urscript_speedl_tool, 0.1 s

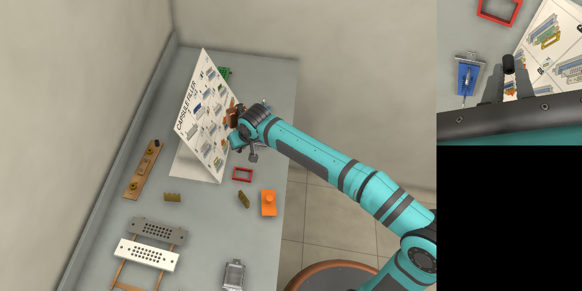R 81 1056 867, -15 93 34, -92 0 -40, 17. Base. Camera 1185, 0 77 64, 100 -1 0

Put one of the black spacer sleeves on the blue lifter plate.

speedl(in_tool([-0.126, -0.194, 0.052, -0.13, 0.01, -0.15]), a=5)
rq_move(234)
set_base([0.000, 0.000, 0.00])
